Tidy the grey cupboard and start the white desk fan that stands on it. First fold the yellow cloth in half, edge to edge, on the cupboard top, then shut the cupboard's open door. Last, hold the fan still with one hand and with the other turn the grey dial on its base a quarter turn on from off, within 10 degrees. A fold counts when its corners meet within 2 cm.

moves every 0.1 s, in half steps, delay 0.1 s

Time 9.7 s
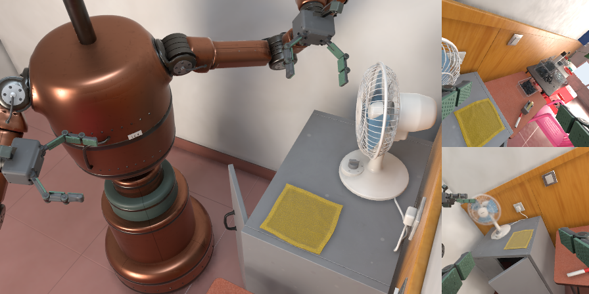C546 R411676408597524500495521402138e308737420 L549660460498546411408465484138e535704561

hold
R500504500e493500499 L500504500
R498514499e478502496 L500514500e500512500
R500528497e465510493 L500528497e500526500
R500544497e460522489 L500544497e500542497
R500558497e459534491 L500558497e498556496
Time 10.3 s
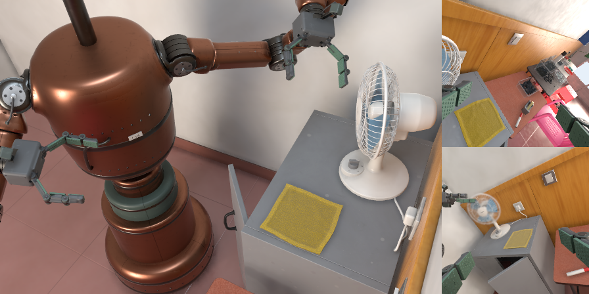C546 R411677408597524500495521402138e305737420 L549662460498546411408465484138e535706561

R501570498e460546496 L500570497502500501500e495568496
R500568500e467548494 L500568497e497566495
R500564500503500500500e475548490 L501562498e498562493
R498558499e480546487 L500558500e501560493
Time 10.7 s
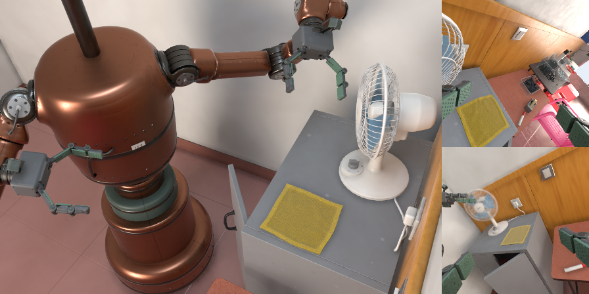C546 R411688408597524500495521402138e299743419 L549672459498546411408465483138e535715561

R500556500e481546485 L500556500e499560494
R500558500e481546485 L500556500e498560493
R500558500e482546484 L498556499e498560493
R500556500e484546482 L498556499e499560492
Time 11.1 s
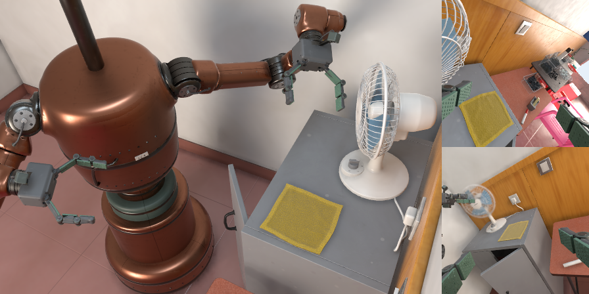C546 R411697408597524500495522403138e295751416 L549682459498546411408464483138e534725560

R500554500e485544480 L500554500e499558492
R500554500e484544482 L500554500e499558492
R499554502e484544482 L499554502e498558493
R499554502e482542481 L499554502e498560493
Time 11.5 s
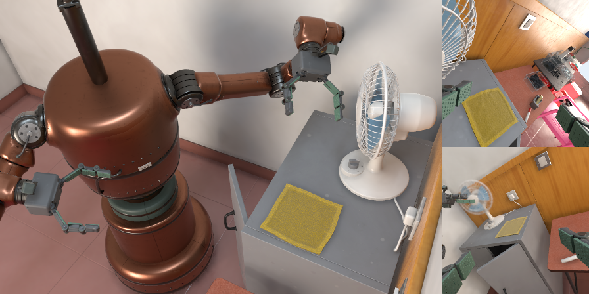C546 R411706408597524500494522403138e293758414 L549691459498546411408464483138e534735559

R498554503e482540481 L498554503e498560493
R498548503498500499500e481534475 L499548504e499556494
R499536504e484524472 L499536504498500499500e501546493
R499520504497500500500e483508476 L499522504e501530498
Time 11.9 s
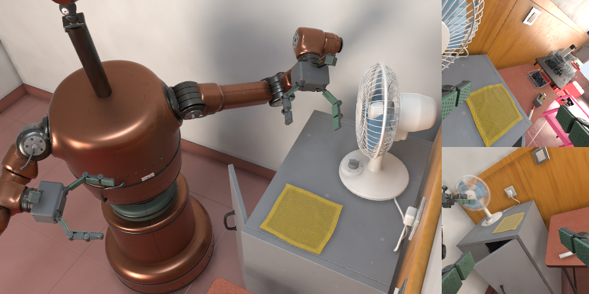C546 R411715408597524500495522403138e290765410 L549699459498546411408464483138e534744558

Re487498487 L498508503
hold
hold
hold
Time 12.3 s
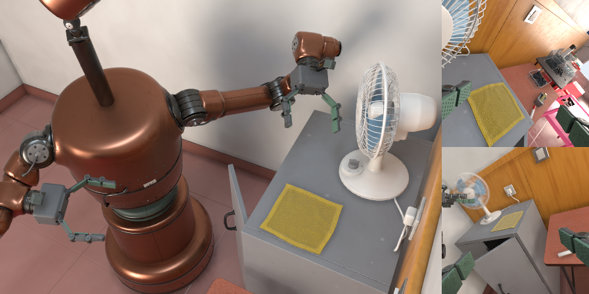C546 R411717409597524499494521402138e288765407 L549702460498546411408465484138e534748557

hold
hold
R515504504500500503460 L496508502503500500460
R534506509499502507460 L492516504507500498460
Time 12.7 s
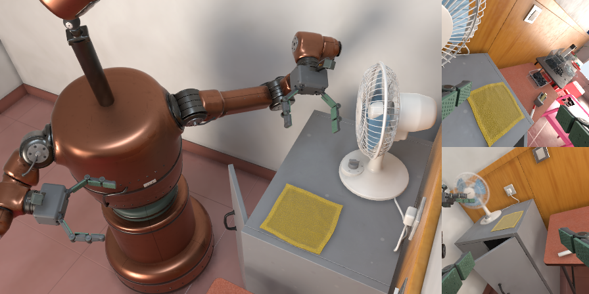C546 R411718409597524500494521402138e288765408 L549702460498546411408465484138e534748557

R563512517499504512460 L485528506511498496460
R591516523496506518460 L481536508515498494460
R612520529497508520460 L474546510519496495460
R626522533496508525460 L471554511523496493460
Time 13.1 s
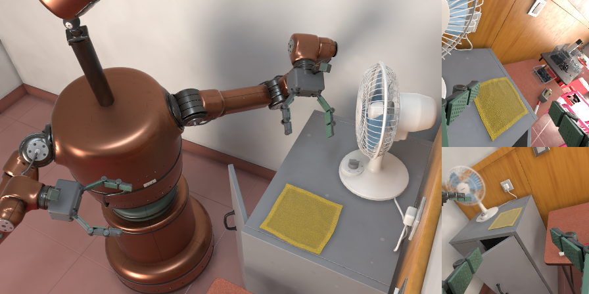C546 R422720411595531498491520402113e293758400 L547706461500551414407468481114e533748559

R632524535496508525460 L466560514526496493460
R637524536496510528460 L463564514527494491460
R638524535496510528460 L462570516529494492460
R638524538496510528460 L463572514530494491460
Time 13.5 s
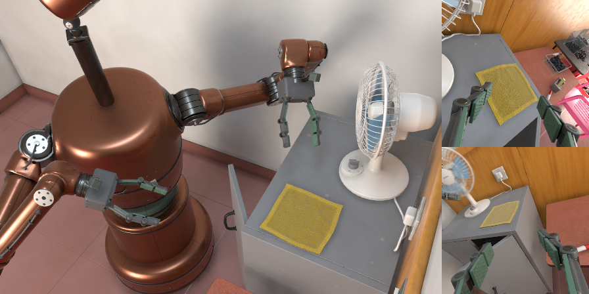C546 R443723416590543493484516403077e317744383 L541716462505563422407475474078e531746563

R638526538495510526460 L465572516532496492460
R638526538493510528465 L465572516532496492464
R637528536493510528500 L466572514530496491500
R636532538496510528500 L469574514529494492500
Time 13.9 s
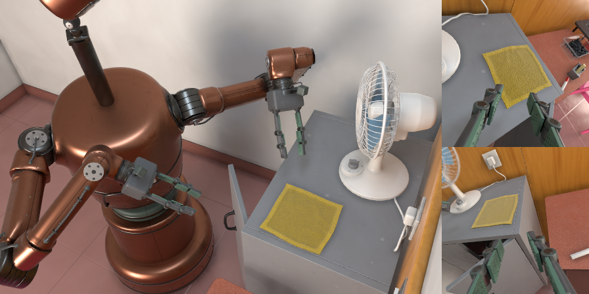C546 R465727422582556487477511403040e349731378 L536728465511574434407485467042e530743566

R631544537496510528500 L473568512527496491500
R625556535496510528500 L476562511525496494500
R612566529496508525500 L480552510522496494500
R594568526496508522500 L484544508519496495500
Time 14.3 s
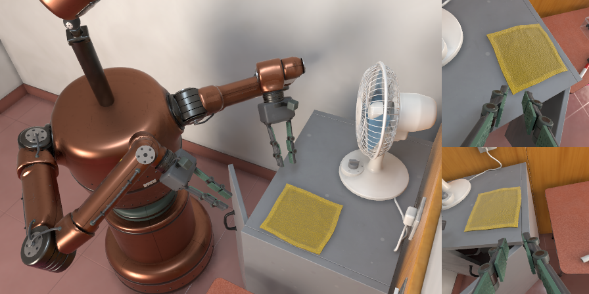C546 R486734427571567482471505405028e376721383 L531739467516583446407494463028e529740568

R569560519496506518500 L486534504514498496500
R546544513499504512500 L489526504510500497500
R524526509 L493514502506500499500
L496506502
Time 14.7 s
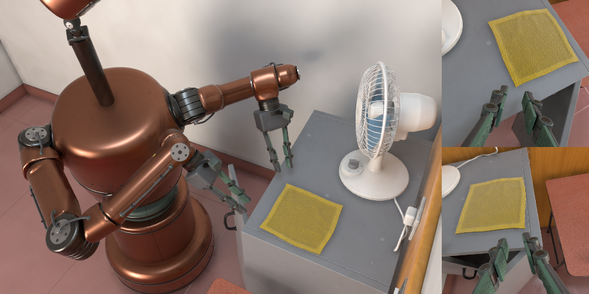C546 R497743430564574478467500405028e390719390 L530744468519586453408499462028e530737568

R502504501
hold
R500500500
hold
R507500498 L501500493
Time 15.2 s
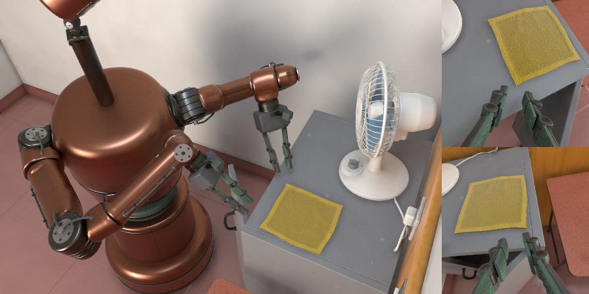C546 R498745430564574478467500405028e391720391 L529745468519587454408500462028e530737568

R519504492 L504504482
R536510483 L511510463
R558518472 L516518444
R566524468 L519524436
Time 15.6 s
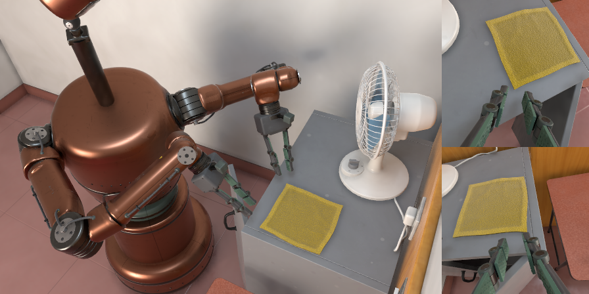C546 R501745429564574478467501405028e392720392 L530746464519587454408500462028e531736567

R562530470 L516530441
R546534477 L512534456
R527536488 L507536475
R514530498 L500530484498500499500
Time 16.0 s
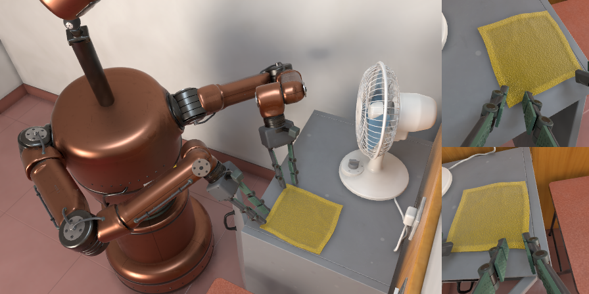C546 R511750424563574478467500406028e396722395 L533751455519587454408500462028e535732562

R509520507 L493518487
R507508513 L491508485
hold
hold
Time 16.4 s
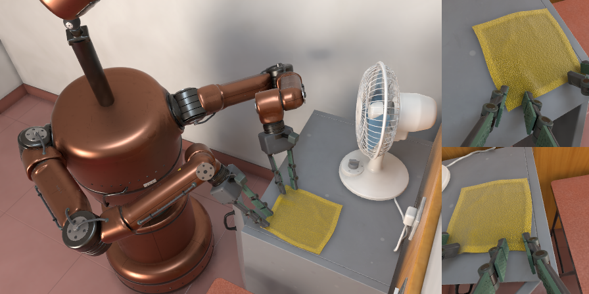C546 R513754425564574478467501405028e397724396 L532754453519587454408500462028e535733561

L498500499
hold
hold
R500500500 L498502499
L498504499
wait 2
R499500502500500500490 L500504500500500500490
R500500503500500500490 L500504500500500500490
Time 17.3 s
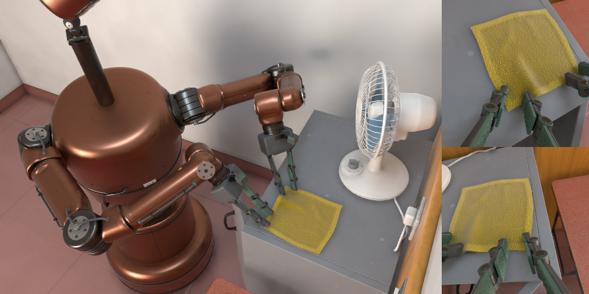C546 R513754425564574478467501405028e398724396 L532754452519587454408500462028e536732561

R500500503500500500490 L498504499500500500490
R502500501500500500490 L498504499500500500490
R500498500500500500491 L500502500500500500491
R500498500500500500493 L500502500500500500493
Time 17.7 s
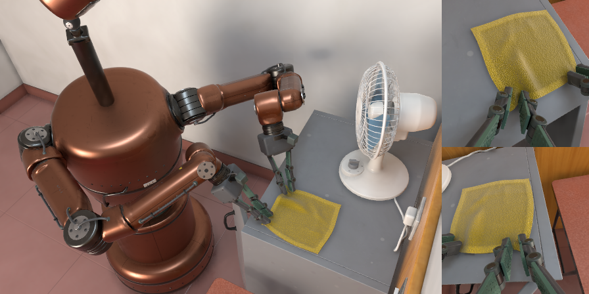C546 R513754426564574478467501406011e398724396 L532754452519586454408500462014e536732561

L500502500500500500494
hold
R498500499500500500495
hold
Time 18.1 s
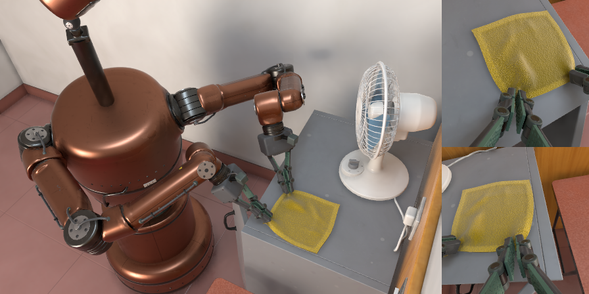C546 R513754426564574478467501405005e398724396 L532754452519586454408500462004e536732561

hold
hold
hold
hold
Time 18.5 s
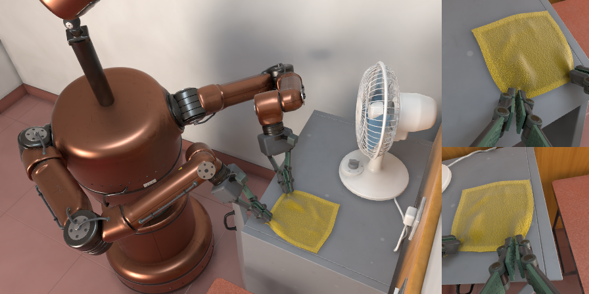C546 R513754426564574478467501405003e398724396 L532754452519586453408500462004e536732561

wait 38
R499500502 L498500499
R500500503
hold
hold
hold
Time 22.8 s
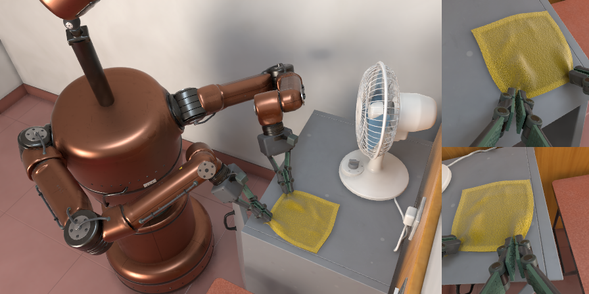C546 R513754426564574478467501406003e398724396 L532754452519586454408500462004e536732560

hold
R501484498 L501486498
R505466497 L505468497
R511438493 L511440493e517464478
R512416491 L513416490
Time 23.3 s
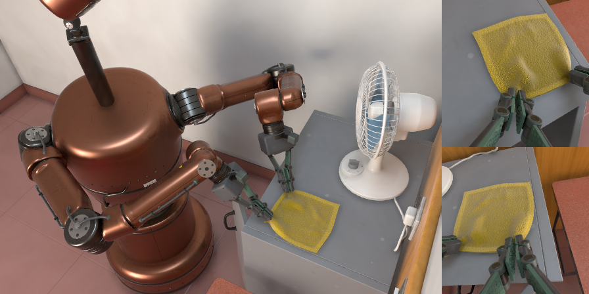C546 R514751426564574478467501406003e399723396 L532752452519586454408500462004e536731560

R512398491 L512398491
R507390495 L507390495
R499388502e514438511 L498386499
R491386505e510438510 L491386505
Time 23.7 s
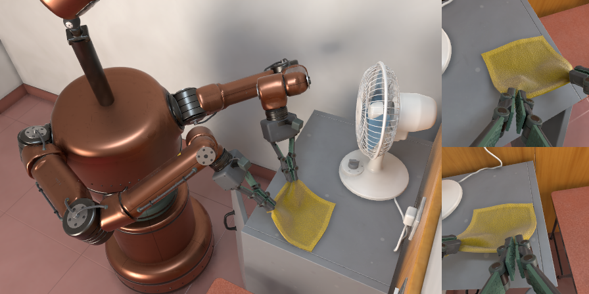C546 R516736424563574479467501405003e401714398 L534736451519586454408500462004e540724554

R481386511498500499500e507438511 L483386509
R480390512 L480390512
R489404507 L489404507
R507428495 L505426497
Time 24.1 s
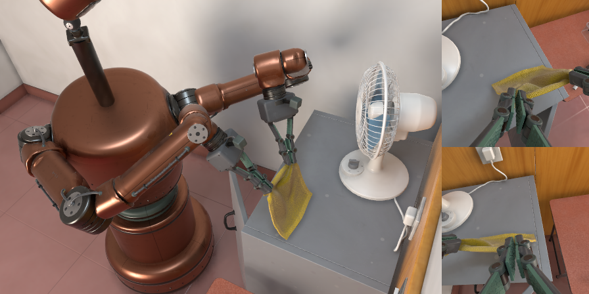C546 R513718426564574478467500405003e402704400 L532718452519586453408500462004e543716547

R528470481 L528468481
R543508471 L542506472
R552536467 L549534467
R553546465 L553546465e497510510
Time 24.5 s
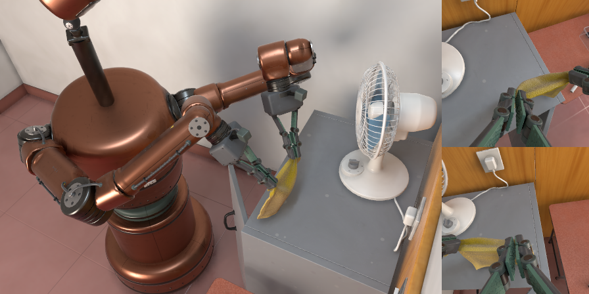C546 R517713423563574478467500406003e404699402 L536713449519587454408500462004e544711544

R549548467 L552550467e494504513
R546548467 L549550470e496508512
R543550471 L546550470e497508510
R543548471 L545548472
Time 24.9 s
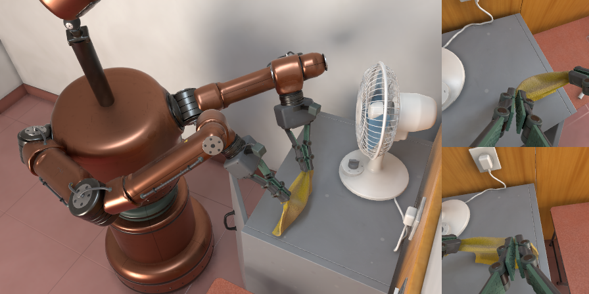C546 R526721418563574478467500406003e407703404 L544721444519587454408500462004e544712545

R537540476 L537540476
R529530482 L529530482
R517520488 L516518490
hold
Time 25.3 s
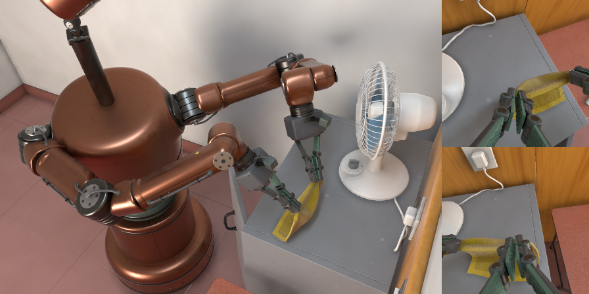C546 R532727414564574478467500406003e410706407 L550728440519587454408500462004e543713546

L501502498
hold
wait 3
R497496500 L497498500
hold
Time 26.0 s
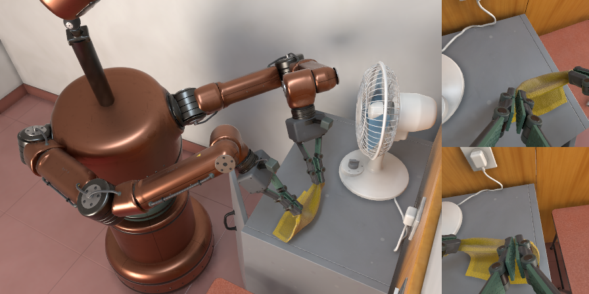C546 R532728414564574478467500406003e410707407 L551728439519586454408500462004e543713546

hold
hold
hold
R502514497 L504514495
R504534495 L510530490
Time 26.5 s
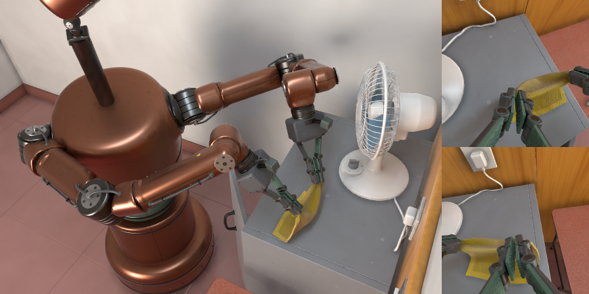C546 R532728414564574478467500406003e410707407 L551728439519586454408500462004e543713546

R501558496 L511554489
R493572499 L506570492
R479570511 L489572504
R466564521 L471566518
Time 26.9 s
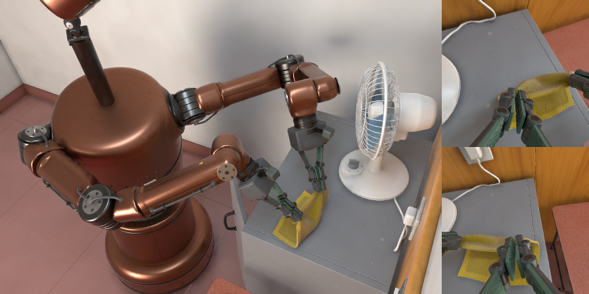C546 R532737413564574478467500406003e409711406 L552737438519587454408500462004e543715547

R457556529 L458556528
R455550531 L455550531e483528538
R461544528 L462542529
R470538522e486532489 L470538522
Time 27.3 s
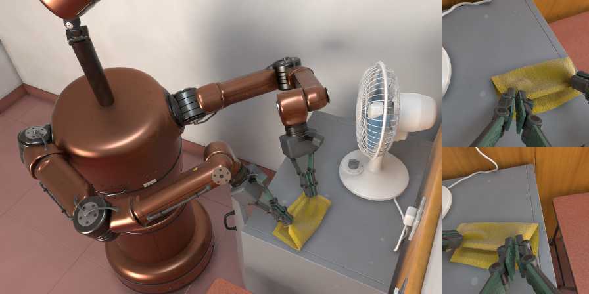C546 R526746417564573478467500406003e405718402 L547746442520586453408500462004e541720552

R476534517 L476532517
R483530512 L483528512
R489520507 L488518509
R493510505502500501500 L493510505502500501500
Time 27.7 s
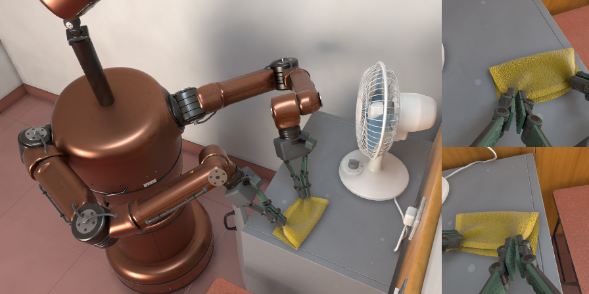C546 R523752420564574478467500406003e403722400 L543752444520586453408500462004e539723556

hold
hold
hold
hold
hold
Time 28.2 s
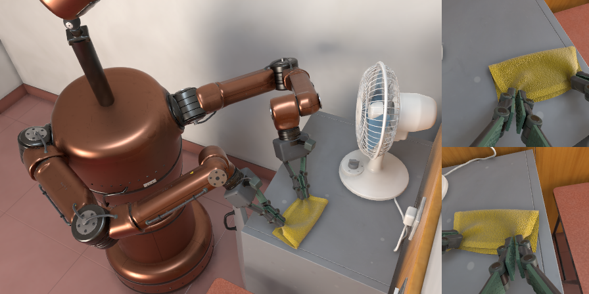C546 R522752420563574478467501406003e403723400 L543753445519587454408500461004e539724557

R495498493500500500525 L503498505500500500524
R491498488 L507498511
R490494484 L509494515
R488488486 L509488515
R489468491 L506468512
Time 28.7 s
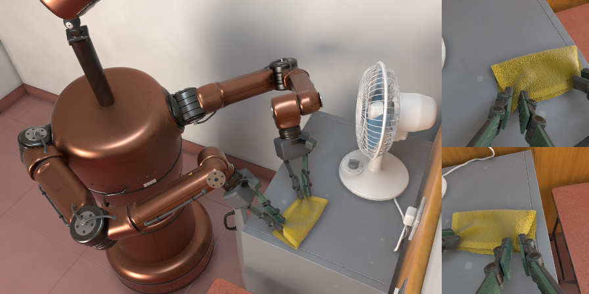C546 R521752419563574478467501406018e402723399 L544753446519587454408500461017e538725558

R487448500 L496448512
R473434522 L470436519
R454432545 L441432530
R442442561 L423442536
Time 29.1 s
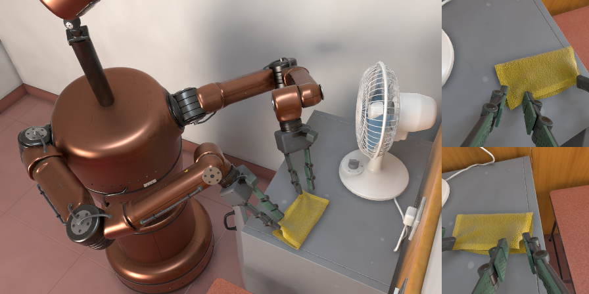C546 R519746419564574478467501406028e401720398 L543746448519587454408500461028e538724558

R441454563 L422452538
R452468551 L437468529
R464478536 L456480521
L473488512
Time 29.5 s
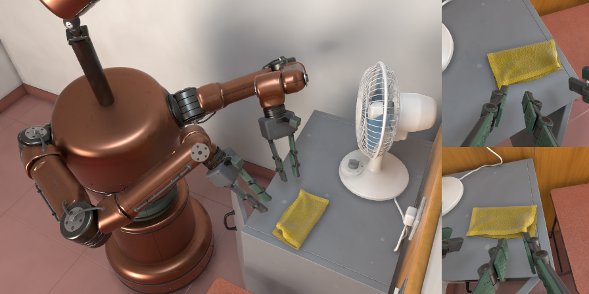C546 R510738428564574478467501406028e399715396 L532738454519586454408500461028e539723557

R490494510
hold
hold
hold
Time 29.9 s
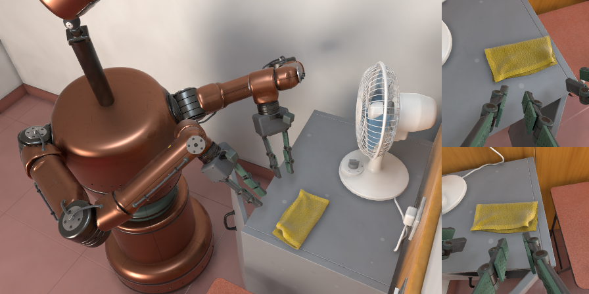C546 R508736430563574478467501406028e399714396 L529736455519587454408500461028e539723557

hold
R516508482500500500472
R534516460
R548532439
R554542431
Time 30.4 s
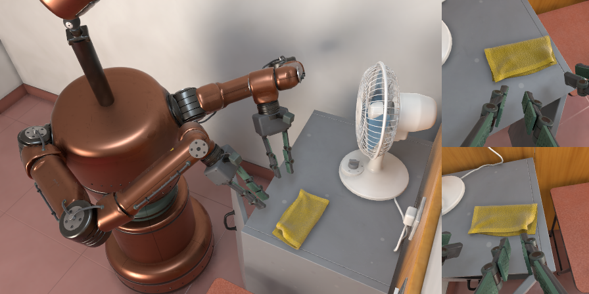C546 R511738427563574478467500406017e399714397 L529736455519587454408500461028e539723557

R548548439
R540546452498500499500
R529538477
R521528499
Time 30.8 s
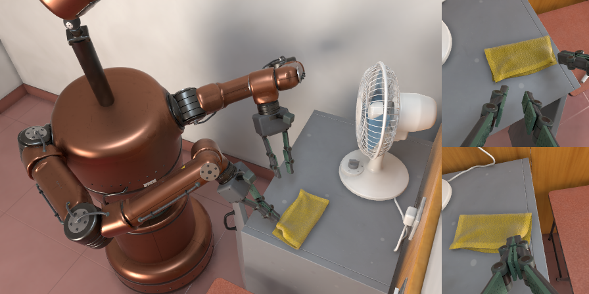C546 R519745418563575478467500406000e400718397 L529736455519587454408500461028e539723557

R517520514
R515516520
R512514517
R510514516
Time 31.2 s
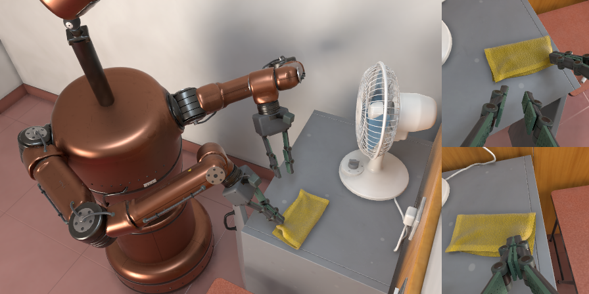C546 R522749419563574478467500406000e402720399 L529736455519587454408500461028e539723557

R507512513
R505510509
hold
hold
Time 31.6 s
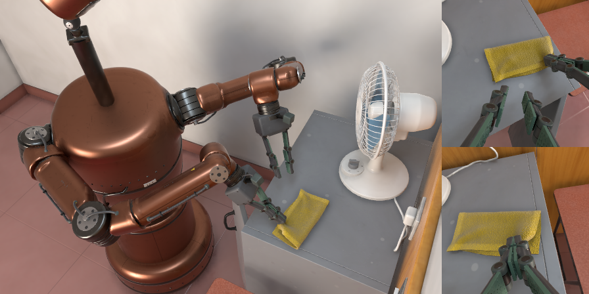C546 R523751421563574478467500406000e404721401 L529736455519587454408500461028e539723557

hold
R495500496
R492500491
R488500486
R485502483
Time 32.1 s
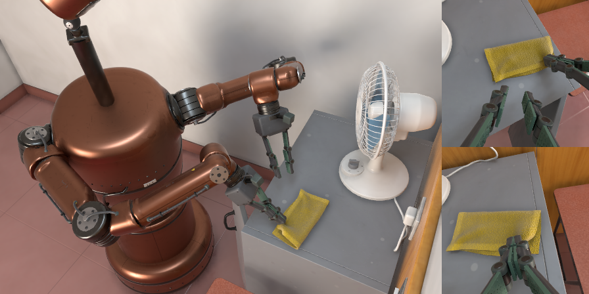C546 R523751421563574478467500406000e403721400 L529736455519587454408500461028e539723557

R484504482
R484504482
R487498484
R487488490
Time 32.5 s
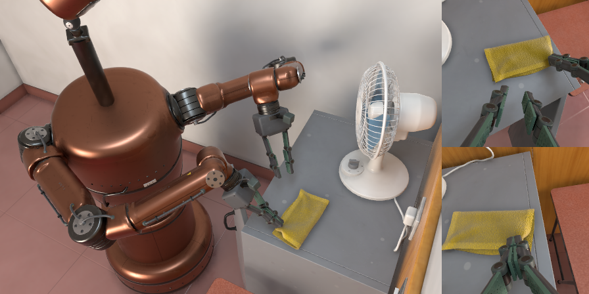C546 R521752418564574478467500406000e401722398 L529736455519587454408500461028e539723557

R484466500e495490493
R476446514 Le499496502
R463432534
R453430547
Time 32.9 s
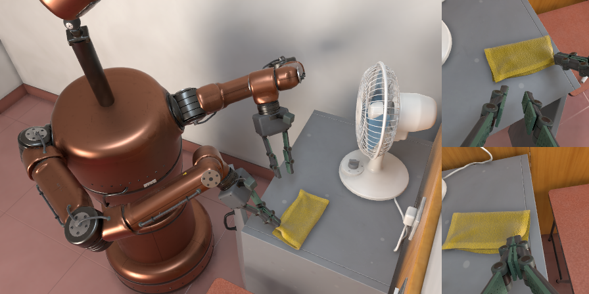C546 R518748417564574478467500406000e399721397 L529737455519587454408500461028e539723557

R459448542
hold
R490490510
hold
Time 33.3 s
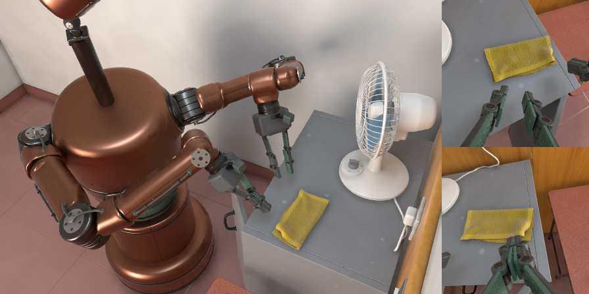C546 R512739424564574478467500406000e398716396 L529736455519587454408500461028e539722557

hold
hold
R521514493500500500540
R541528487
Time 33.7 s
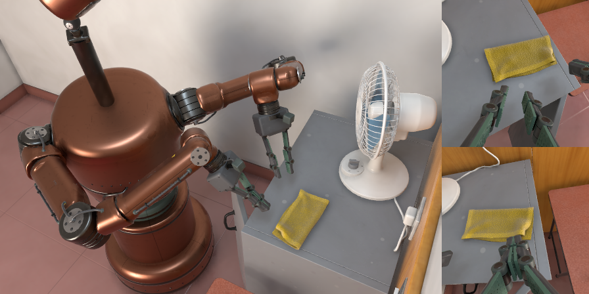C546 R512738424563574478467500406000e398716396 L529736455519587454408500461028e539722557

R553544481
R550550481
R537548486
R523540487
